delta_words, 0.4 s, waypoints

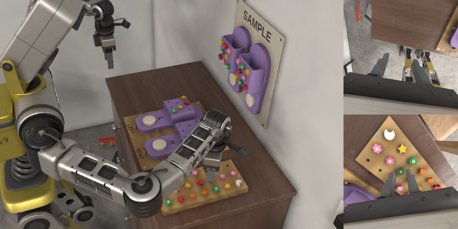R 122 888 767, 0 100 0, -20 0 -98, 26. L -240 780 1235, 0 100 0, 31 0 -95, 56. Base. Camera 920, 0 65 76, 100 0 0

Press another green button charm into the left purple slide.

R down 18 L right 0 B500500500
